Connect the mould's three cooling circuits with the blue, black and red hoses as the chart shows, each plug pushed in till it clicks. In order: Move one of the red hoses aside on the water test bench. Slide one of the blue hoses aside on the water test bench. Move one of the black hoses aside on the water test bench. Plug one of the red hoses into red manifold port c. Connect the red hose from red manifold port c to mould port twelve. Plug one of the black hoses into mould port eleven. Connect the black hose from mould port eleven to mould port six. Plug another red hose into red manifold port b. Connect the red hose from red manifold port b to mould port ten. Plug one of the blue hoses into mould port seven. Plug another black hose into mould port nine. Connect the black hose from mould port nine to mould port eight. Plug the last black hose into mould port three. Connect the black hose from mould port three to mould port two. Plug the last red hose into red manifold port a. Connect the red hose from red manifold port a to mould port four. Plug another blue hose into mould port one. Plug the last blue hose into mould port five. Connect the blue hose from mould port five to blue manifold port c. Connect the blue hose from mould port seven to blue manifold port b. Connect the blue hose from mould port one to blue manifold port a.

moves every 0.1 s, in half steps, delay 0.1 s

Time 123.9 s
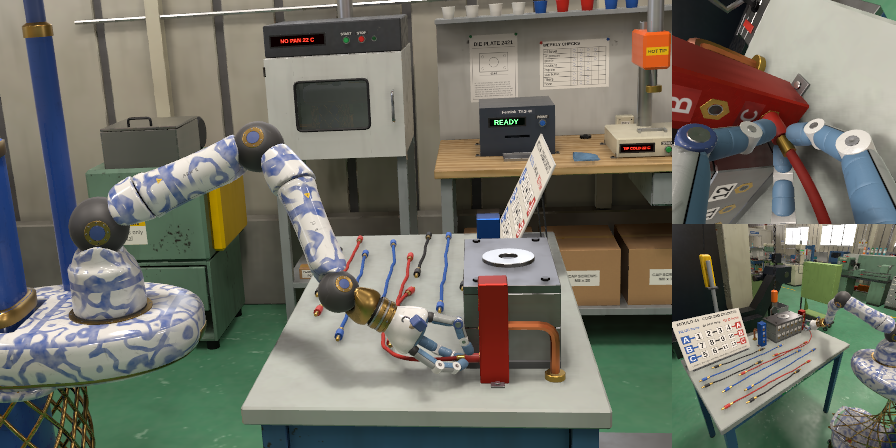C515 R545664613586551492449586505010t500483642i508506643m489505643e458573662

Rt500501499
hold
R503498500i499499499
R494480500t500502499
R484460504t500499500i501501499m499501499
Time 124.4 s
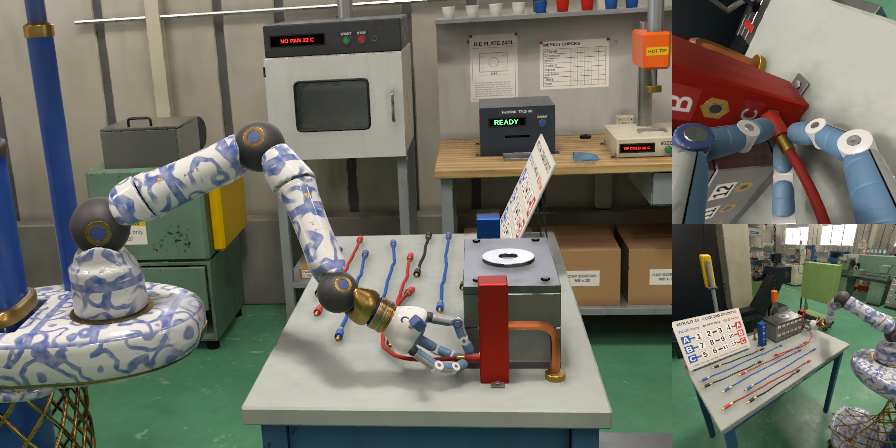C515 R545663613586551492449586505013t500483642i509508644m487507645e457572663

R470438514t500489502i511505500m490506499
R459428527503502500500t500486504i517509502m486509501
R455430536518512502500t500488504i516508503m487508503
R456434538534524504500
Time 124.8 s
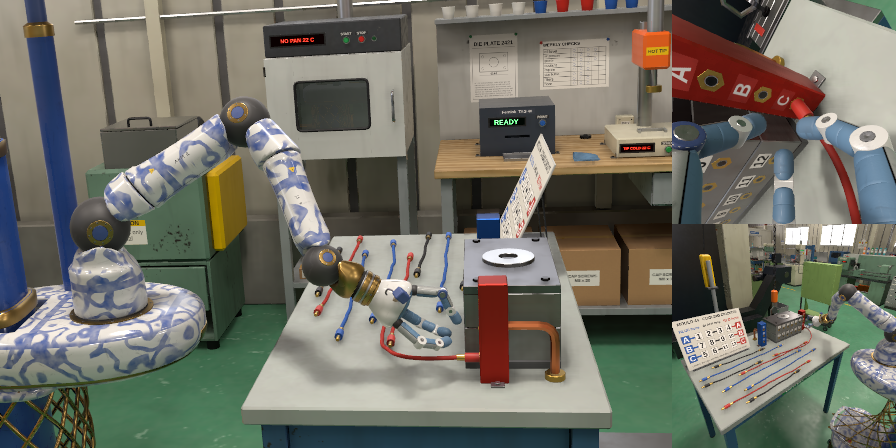C515 R537649618585551491450586512040t500471645i522514645m476514645e448557666

R462444532542532507500i505502501
R471456527544534509500
R475460523544534509500i502500501
R475460523545534508500m499501500
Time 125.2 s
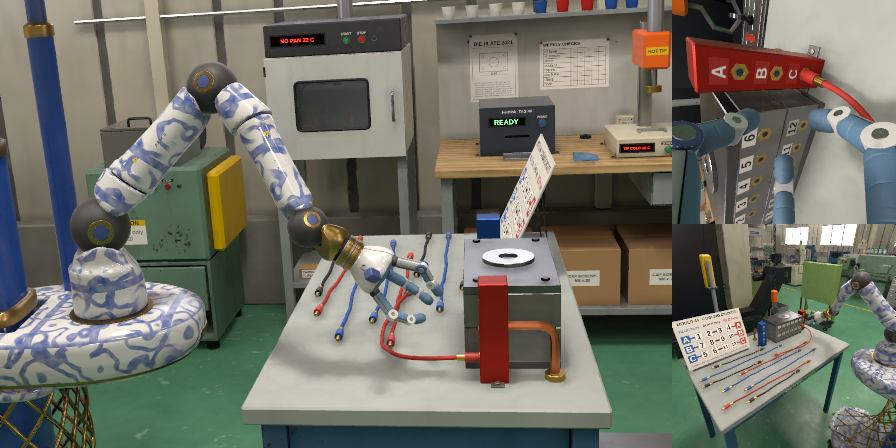C515 R530638624580559489453573550046t500469646i527516646m473515646e435541663

R476464524545536508500t500499500
R482468528542536507500
R489478535539538507500
R494488544539540507500
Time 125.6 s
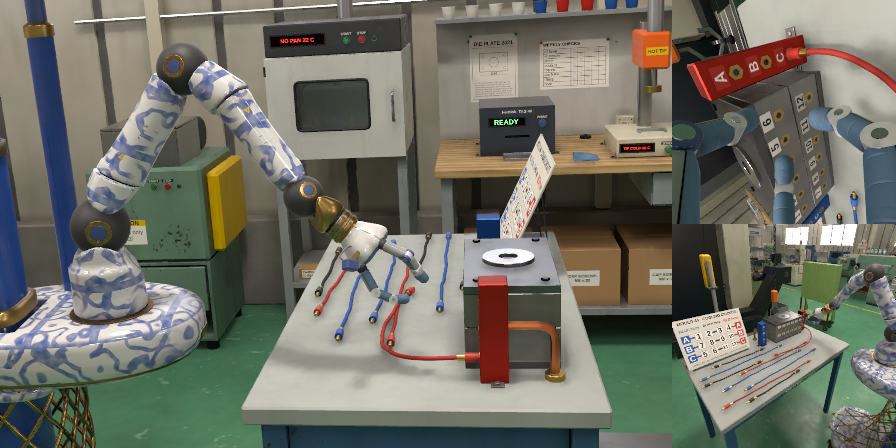C515 R526632630574567487469550581048t500468646i528516647m472516646e425533658

R498494548538540506500
R501498548536540507500
R504498551535542506500
R504500551534544504500
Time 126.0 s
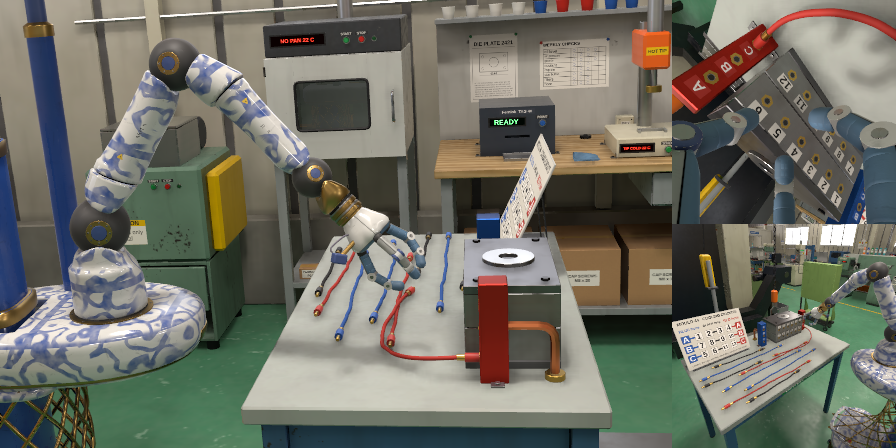C515 R525631641566574485496523597048t500468646i528516647m472516646e423532661

R504500551534544504500
R502498550534544504500
R501498548534544504500
R502500550534544504500
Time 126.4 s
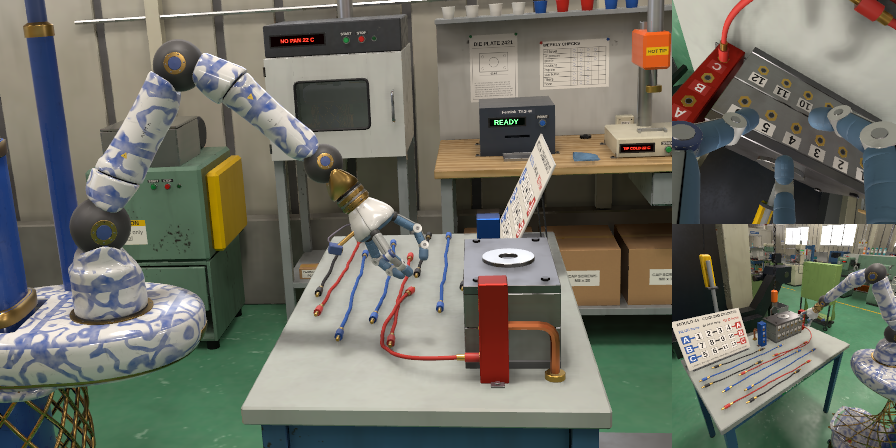C515 R525631652558580484529497596048t500468646i528516647m472516646e423533668

R504498548532544503500
R504498548532544503500
R502498547532544503500e503512530
R502500547534544501500e503512530
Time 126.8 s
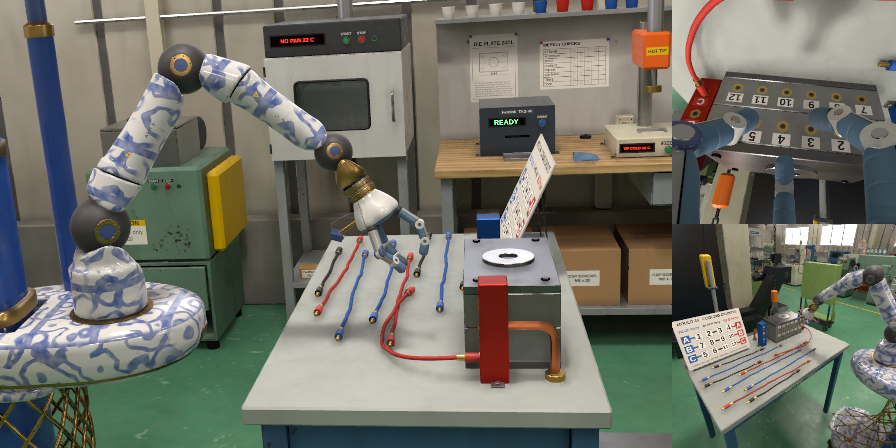C515 R526631663551585487559476577048t500468646i528516647m472516646e424536675

R501500548532544503500e505510526
R502498547531546504500
R502500547530546503500
R502500547528546504500
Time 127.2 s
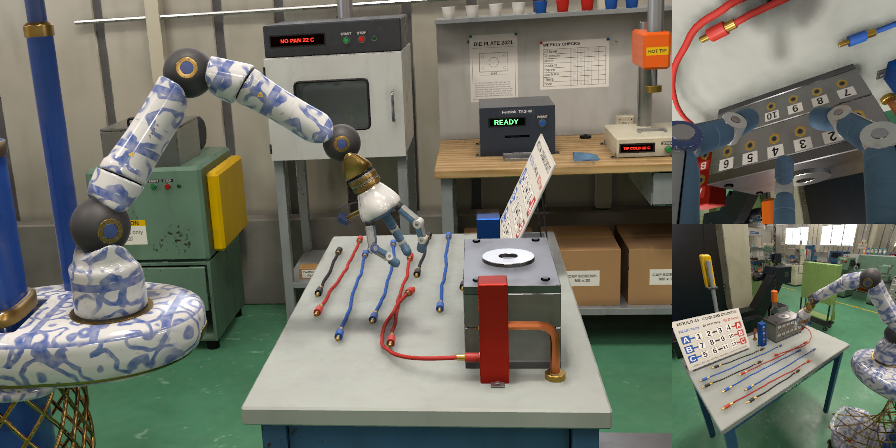C515 R526631674545589491582463544048t500468646i528516647m472516646e425538681

R502498547528546504500
R504498548528548504500
R502500547528548507500
R502500547527548508500
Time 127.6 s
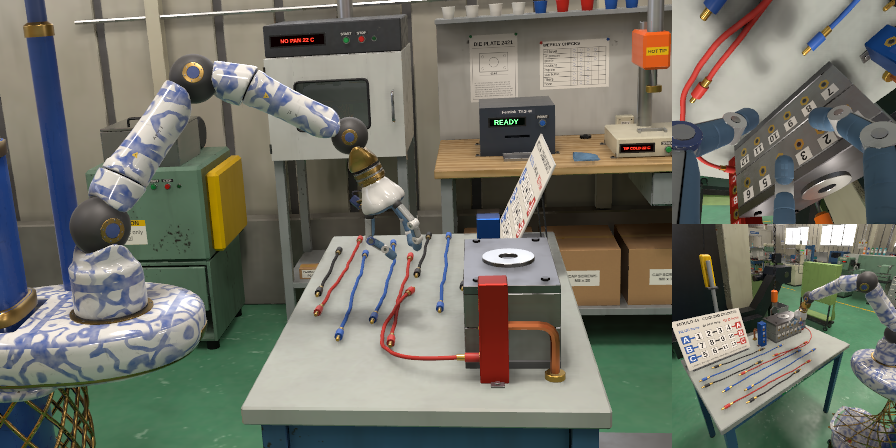C515 R526631684538592495592462503048t500468646i528516647m472516646e427542686

R502500547525548507500
R502498547522548507500
R502498547522550507500
R501500548524550508500
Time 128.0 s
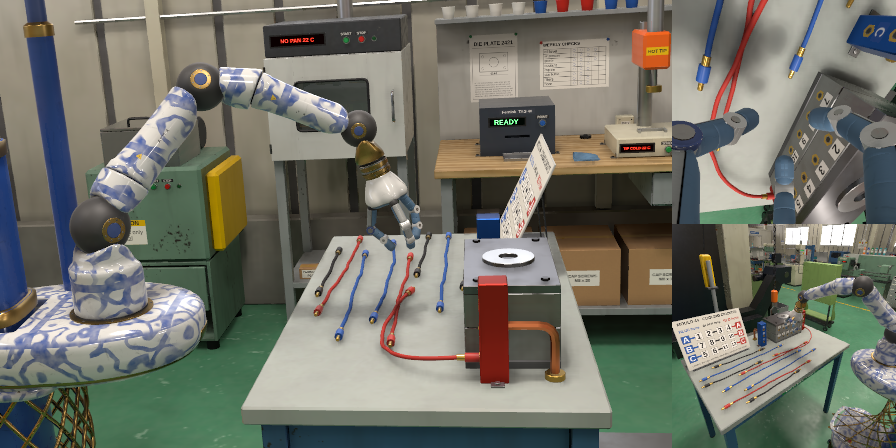C515 R526631695532595499588470462048t500468646i528516647m472516646e429547692

R502500547524550508500
R502500547522550509500
R502500547521550511500
R502498547518550511500
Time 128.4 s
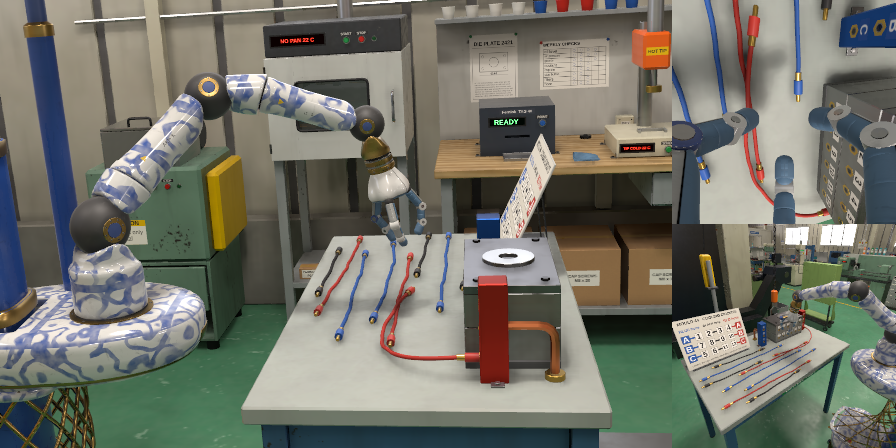C515 R526631706525597504568485428048t500468646i528516647m472516646e432553696

R502498547518552511500
R502502547518552511500
R503508541516550512500
R501516534516552512500e519534512
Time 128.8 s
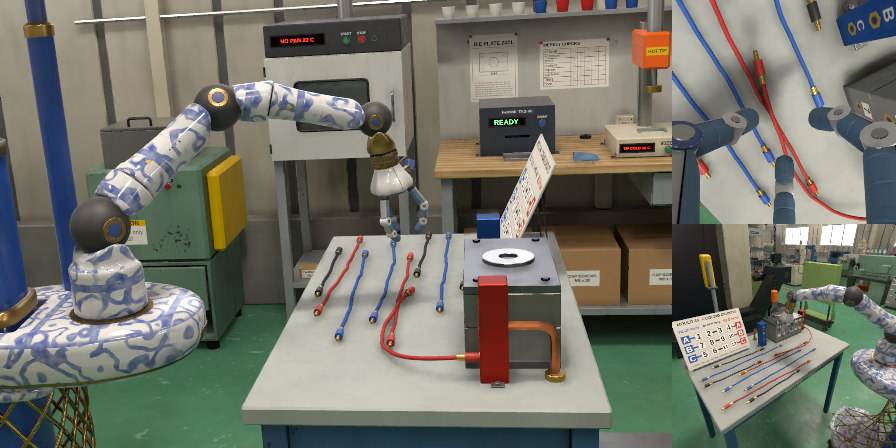C515 R527632716518598508536501407048t500468646i528516647m472516646e435559698

R503528524515552513500e519536509
R502538514515552513500e521534505
R502546509514552515500
R500548508512552516500
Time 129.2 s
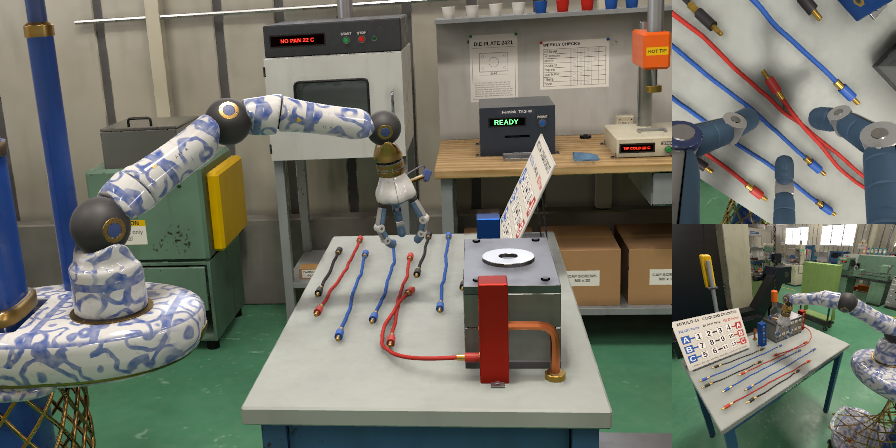C515 R527640720511599512495513401048t500468646i528516647m472516646e440567700

R501550510512548513500
R501554510511544512500
R501560513507528507500
R501560513503512503500
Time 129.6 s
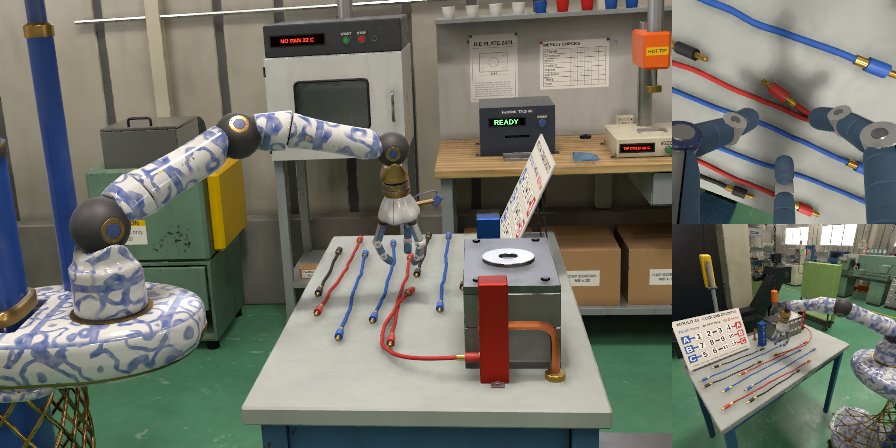C515 R527652723507598517464518408048t500468646i528516647m472516646e444575700

R500538508
hold
hold
hold
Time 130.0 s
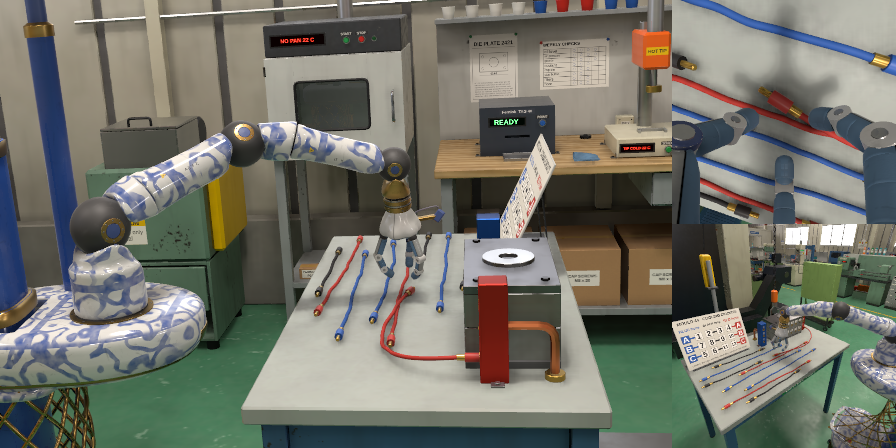C515 R527657724506598517463518409048t500468646i528516647m472516646e444577701

R500512503
R500524506
R500518503
hold
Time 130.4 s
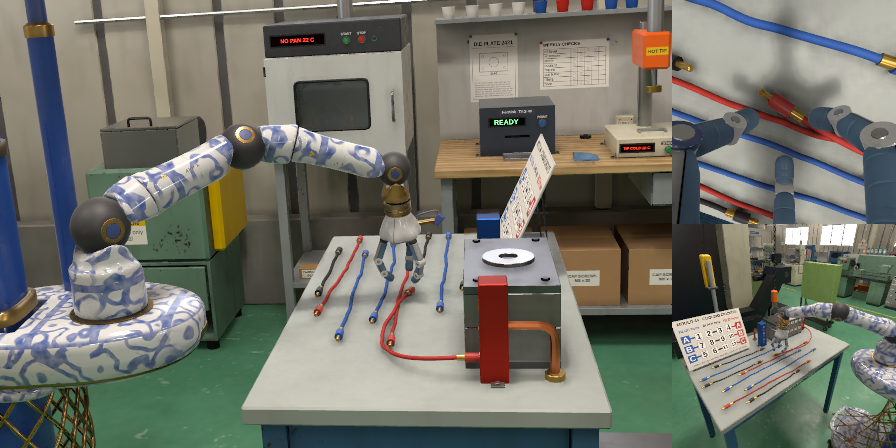C515 R527660725506598517463518409048t500468646i528516647m472516646e445579701

hold
hold
R503502497506500497500t500502500i499499500m501499500
R506504495512500495500i496498499m503498499
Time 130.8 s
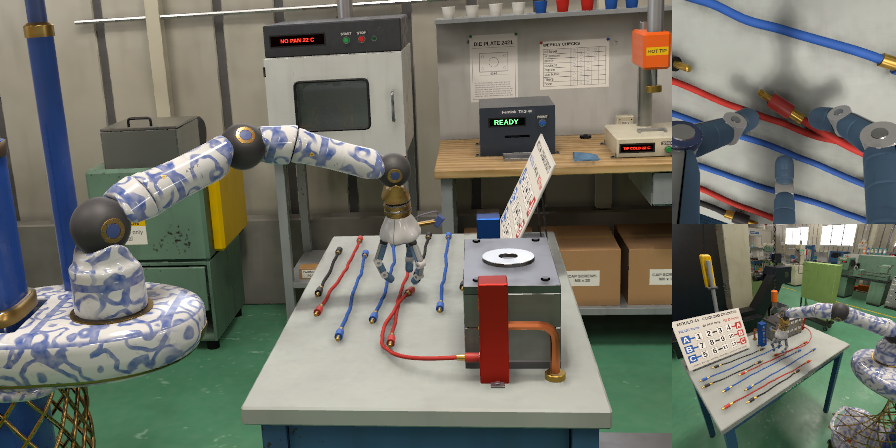C515 R527661724507598518463520409048t500468646i528516647m472516646e445578701

R509504492517500492500t500501500i499500500m501499500
R512506492522500491500t500502500i496498499m503498499
R513508491526500490500t500500501i501501500m499500500
R515508489526498490500
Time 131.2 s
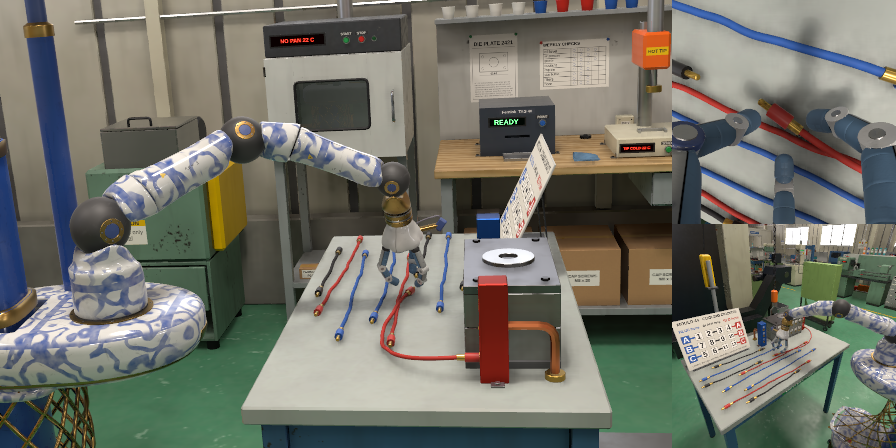C515 R530662723513593534465536414042t500470646i525514646m475515646e446574697

R510514491522498491500m499501501
R507518493516500494500
R504518496
R501516499e503510503
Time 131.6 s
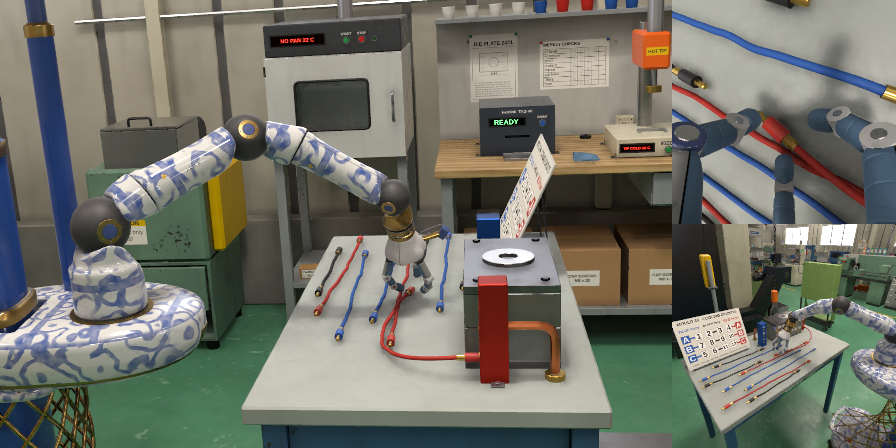C515 R532665722517588544467547418045t500469647i527516646m473516647e448573692

R500510500501500499500e500508506
hold
hold
hold
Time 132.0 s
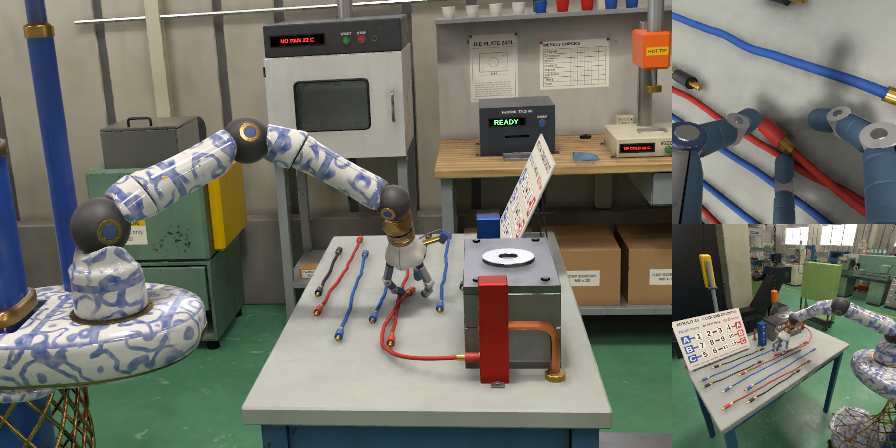C515 R532667722518588545467548419045t500469647i527516646m474516647e448574693

hold
hold
R500504500
R500508500
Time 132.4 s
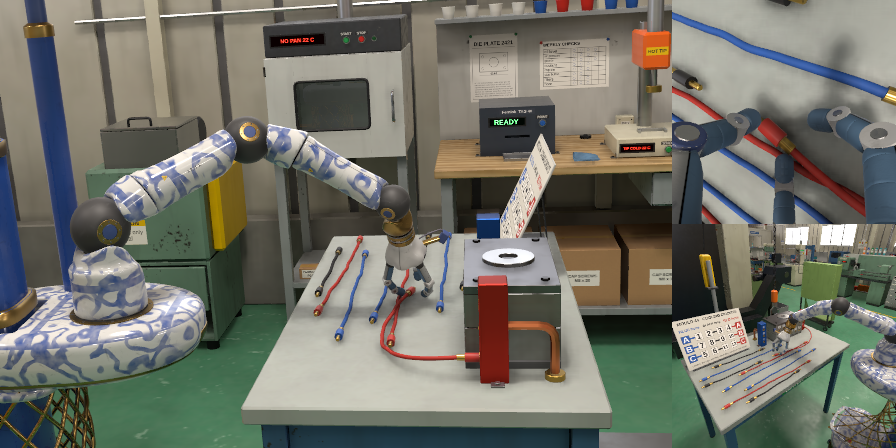C515 R532667722518588545467548419045t500469647i527516646m473516647e448574693

R500508500
hold
R500504500
R500504500
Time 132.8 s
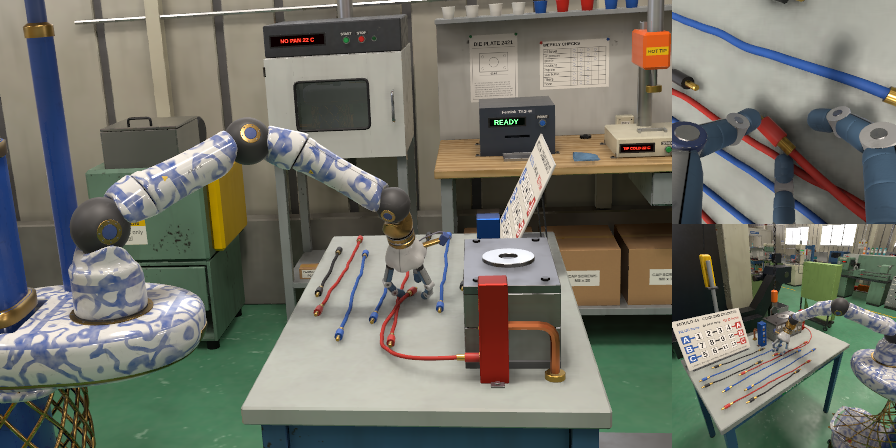C515 R532668722518588545467548419045t500469647i527516646m474515647e449575693

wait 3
R500504500
hold
R499502501t500498499i502501500m497503500
R496502504t500497499i503501500m496504500
R490504507m495504501
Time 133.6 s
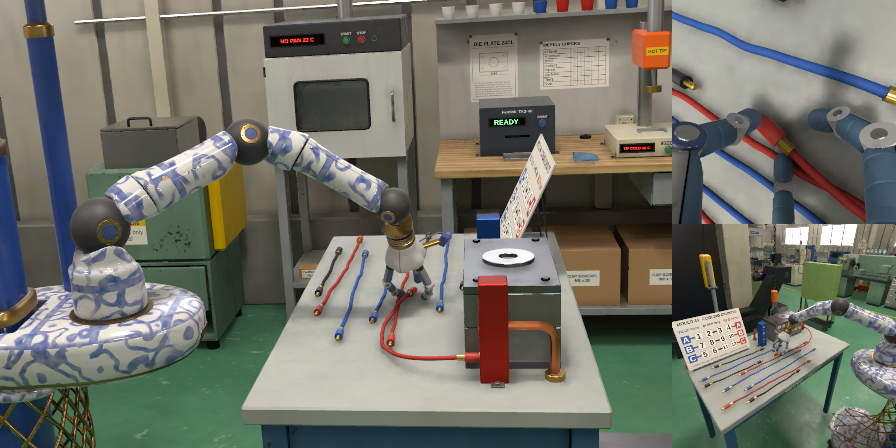C515 R532668722518588545467548419046t500469647i527516646m474514646e448575693

R486502508t500498500m494505501
R484502509m493505502
R484502509m492505502
R486504508m492505502
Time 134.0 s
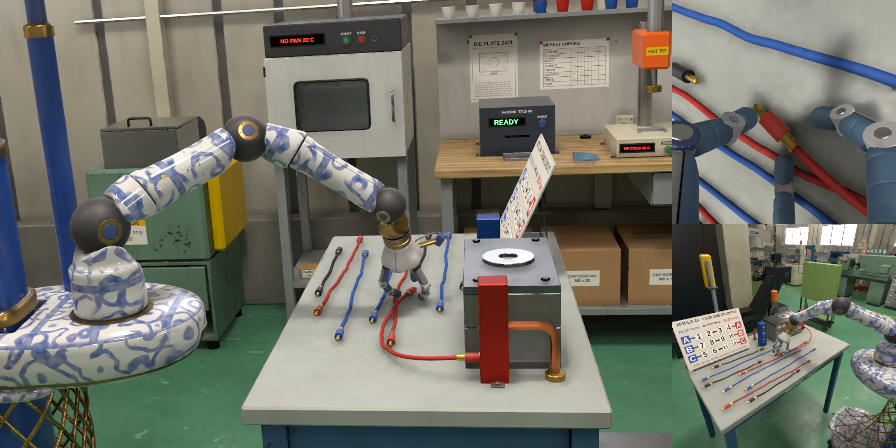C515 R529668723518588544467548419049t500466646i529517646m474515645e447573694

R491504505m492505502
R496504504
Rm492506502
hold
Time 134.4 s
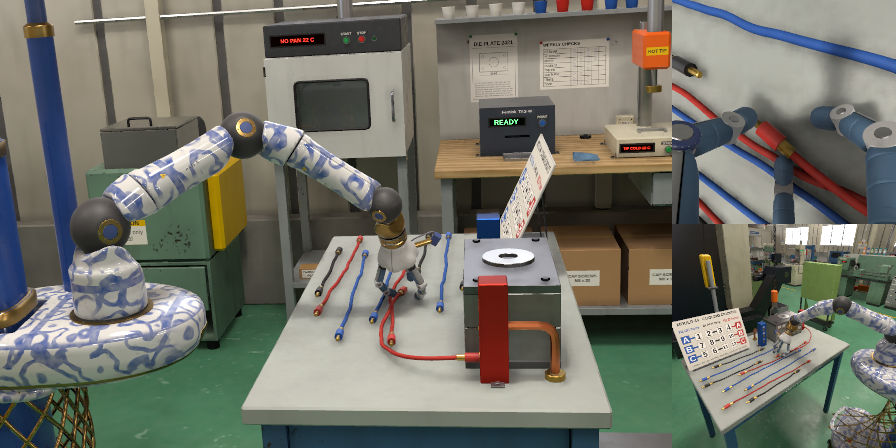C515 R528668724518588544467548419050t500466646i529517646m472516646e446572694

Rt500502500i498499500m497503502
R496504504494500503500t500503499i496498499m502499500
R494502505490498504500t500501500i498499500m500500501
R494502508484496504500t500502500i497499500m502500500
R493500507480496508500t500505499i494497498m505497499
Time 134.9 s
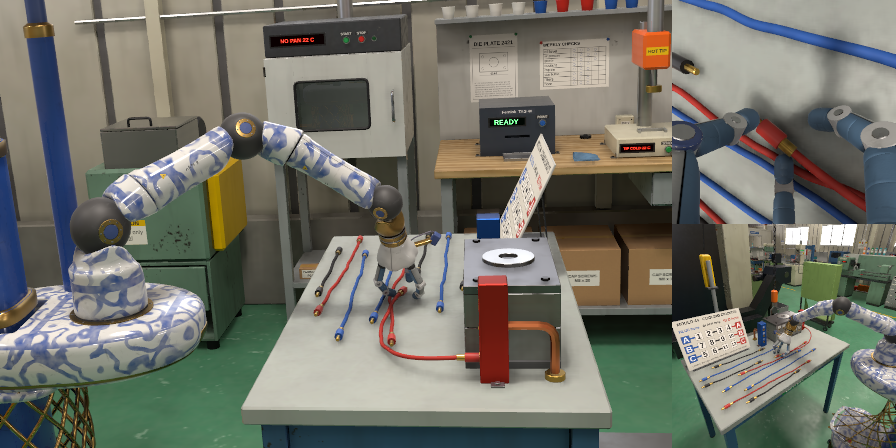C515 R527668724515590540467543416046t500468646i527515646m474515646e445573697

R491500508477496508500t500500501i501501500m497502501
R491500508476498509500i502501501
R491498508480498508500t500497501
R494500505483498505500i502501501m496502501
